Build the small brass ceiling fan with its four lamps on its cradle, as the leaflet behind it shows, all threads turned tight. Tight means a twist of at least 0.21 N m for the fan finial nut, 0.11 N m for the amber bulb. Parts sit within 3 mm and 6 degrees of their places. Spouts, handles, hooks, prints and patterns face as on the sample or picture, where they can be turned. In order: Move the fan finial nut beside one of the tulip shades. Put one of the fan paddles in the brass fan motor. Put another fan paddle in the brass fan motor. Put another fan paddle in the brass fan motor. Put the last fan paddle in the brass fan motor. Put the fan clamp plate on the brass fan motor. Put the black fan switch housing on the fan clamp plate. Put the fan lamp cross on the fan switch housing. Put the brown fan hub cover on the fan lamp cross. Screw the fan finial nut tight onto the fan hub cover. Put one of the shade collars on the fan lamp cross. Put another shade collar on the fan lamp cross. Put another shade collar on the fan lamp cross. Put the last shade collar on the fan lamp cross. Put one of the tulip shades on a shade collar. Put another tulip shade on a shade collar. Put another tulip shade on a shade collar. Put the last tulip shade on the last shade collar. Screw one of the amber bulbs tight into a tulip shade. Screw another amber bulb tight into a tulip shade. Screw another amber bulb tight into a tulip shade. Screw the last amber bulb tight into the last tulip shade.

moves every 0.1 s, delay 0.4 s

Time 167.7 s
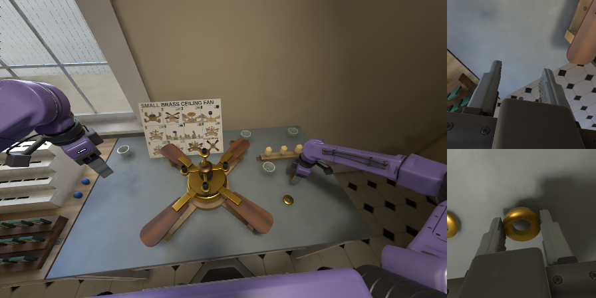C548 R587661347500600500540500592045e623567282 L412594313500600500578500437049e371560242

R437457492e473472519
R437457492e469470519
R436457492e465470518
R436456492e461470517
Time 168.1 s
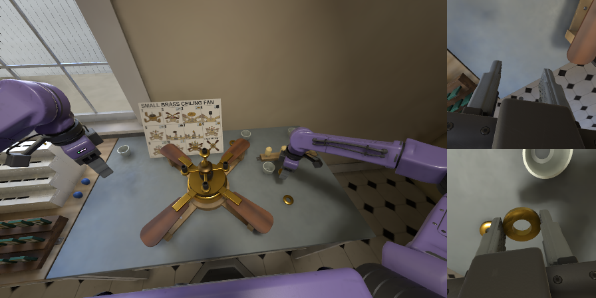C548 R567645344500600500540500592045e619559286 L412594313500600500578500437049e371560242

R436457492e459471515
R436459492e456473513
R436463492e454476512
R437474492e453483512
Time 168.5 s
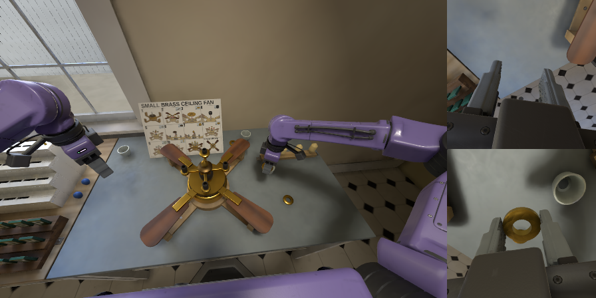C548 R545630341500600500540500592045e608549293 L412594313500600500578500437049e371560242

R442487492e455490512
R456499494
R473506496
R489506499
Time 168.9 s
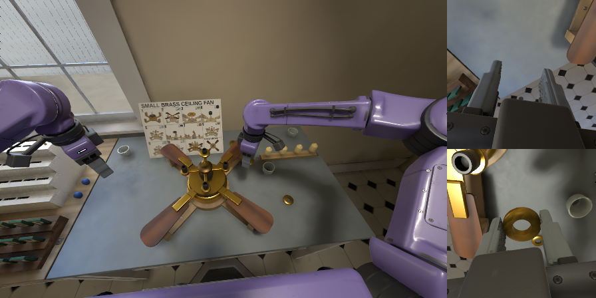C548 R522616338501600500540500592045e592539298 L412594313499600500578500437049e371560242

R497504500
hold
hold
hold
